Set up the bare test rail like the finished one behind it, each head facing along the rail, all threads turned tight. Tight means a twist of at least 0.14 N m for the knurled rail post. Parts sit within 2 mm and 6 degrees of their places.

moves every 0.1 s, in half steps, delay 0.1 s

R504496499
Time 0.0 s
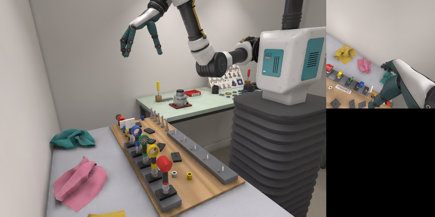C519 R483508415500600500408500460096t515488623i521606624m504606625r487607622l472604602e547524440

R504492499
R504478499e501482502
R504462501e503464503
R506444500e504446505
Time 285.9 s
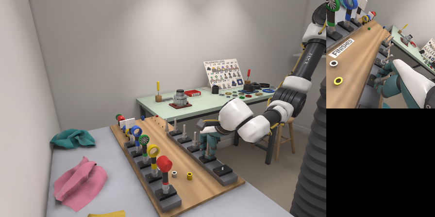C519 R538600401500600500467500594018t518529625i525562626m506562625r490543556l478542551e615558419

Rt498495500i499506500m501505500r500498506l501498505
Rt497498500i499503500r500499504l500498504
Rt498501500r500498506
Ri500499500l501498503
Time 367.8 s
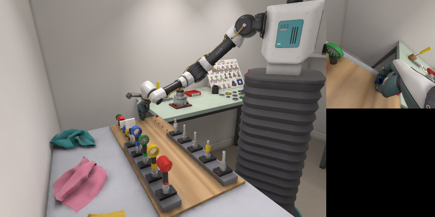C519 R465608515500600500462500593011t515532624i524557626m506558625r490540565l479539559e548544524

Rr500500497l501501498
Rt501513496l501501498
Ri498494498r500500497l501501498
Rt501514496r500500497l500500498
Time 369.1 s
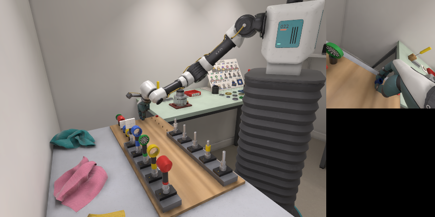C519 R465607515500600500462500593009t515533624i523557626m507558625r490542556l478542551e548543524

R528436460500474500500
R544416440500462500500
R556408423500452500500
R567410408500442500500
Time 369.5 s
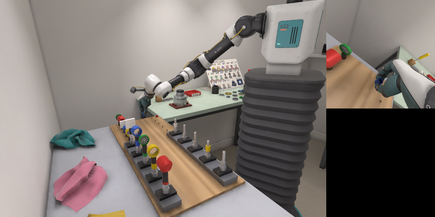C519 R470596508500600500448499585009t515533624i523557626m506558625r490542556l478542551e548538535

R577418394499434498500
R583436386499428498500
R585458381499424498500
R586476376499422498500
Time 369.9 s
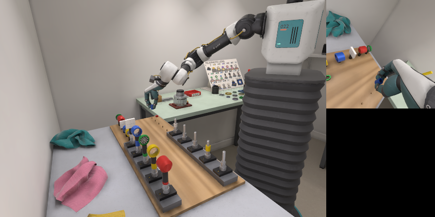C519 R484581489499600501417499556009t515533624i523557626m506558625r490542556l478542551e547528544

R585488375499424498500
R586494376500424500500
R586498376500422500500
R581498382500426500500
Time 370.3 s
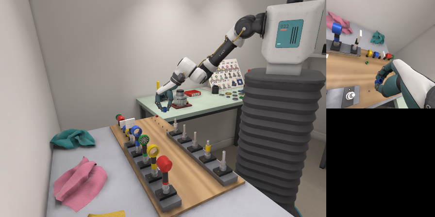C519 R499578467500600500401500512009t515533624i523557626m506558625r490542556l478542551e561550532

R575498393500432500500
R562500412500442500500
R547504435498456501500
R532508457498472501500
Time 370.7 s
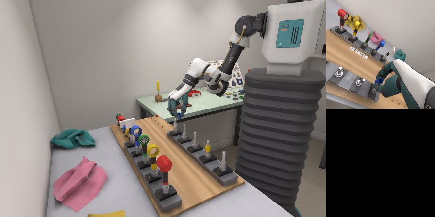C519 R516578443500600500408500460009t515533624i523557626m506558625r490542556l478542551e578564513

R519506476500484500500
R511502488500492500500
hold
R503498497
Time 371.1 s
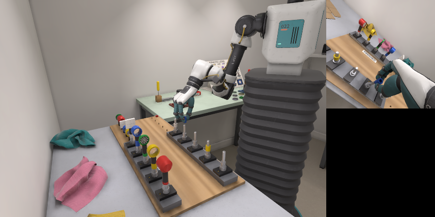C519 R520579437499600500415500448009t515533624i523557626m506558625r490542556l478542551e583567508

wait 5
R501500497
R503504497
R503508497
R503510497t500514496r500501499
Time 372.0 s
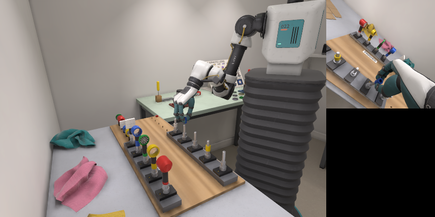C519 R520580437500600500415499447009t515533624i523557626m506558625r490542556l478542551e583567507

R501508497
R501506497
R502506499
R502508499
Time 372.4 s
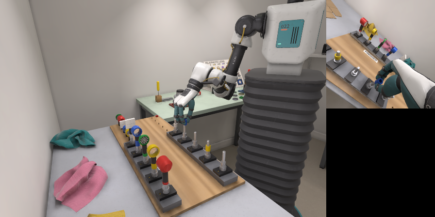C519 R520582436500600500415500447010t515532624i523556626m506558625r490543556l478542551e584567507

R502510499
R502510499
R502510499
R504510499
